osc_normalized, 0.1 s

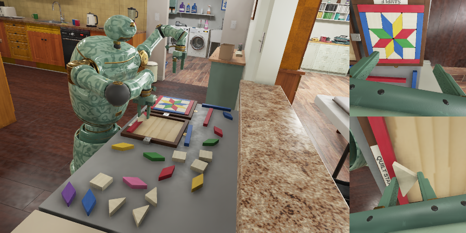R 380 -58 67, -1 -1 -100, 98 19 -1, 38. L 382 341 246, 0 0 -100, 0 100 0, 110. Base. Camera 962 -982 592, -36 83 -43, 90 43 8

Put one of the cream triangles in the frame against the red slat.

[-0.002, 0.008, -0.015, -0.001, -0.004, -0.007, 1.00, 0.000, 0.000, 0.000, 0.000, 0.000, 0.000, -1.00, 0.000, 0.000, 0.000]
